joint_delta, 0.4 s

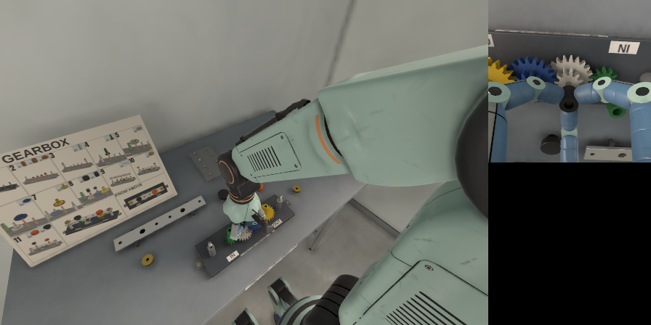R joints -1 -12 137 0 43 -61, 261 6 59, 0 0 -100, 47 88 0, 13, tips 0 -15 132, 12 7 132, -12 7 132. Torso joints 165. Base. Camera 46 161 569, 58 -43 -69, -60 -80 0

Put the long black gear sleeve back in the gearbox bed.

R500513508500479500487t500503498i495495496m505497497
